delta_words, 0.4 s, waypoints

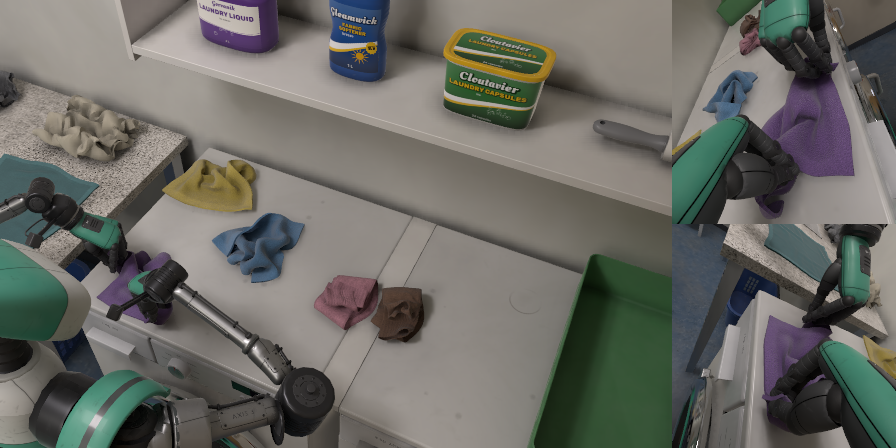R -384 1175 858, 0 100 0, -65 0 76, 0, tips 17 37 125, 21 51 126, 5 51 124, -12 44 120, -27 49 110. L -493 1171 987, 2 100 0, -100 2 9, 0, tips 15 -49 124, 23 -51 126, 6 -47 125, -13 -47 122, -27 -49 109. Base. Camera 2066, 0 72 69, 100 0 0

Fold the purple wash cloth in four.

R right 6 up 15 away 2 cw 2t504539479i497477489m500491495r500499499l500500500 L right 1 up 13 away 1 ccw 3 tipleft 1t506464478i495524488m499511494r500499500l500499500 B500500500
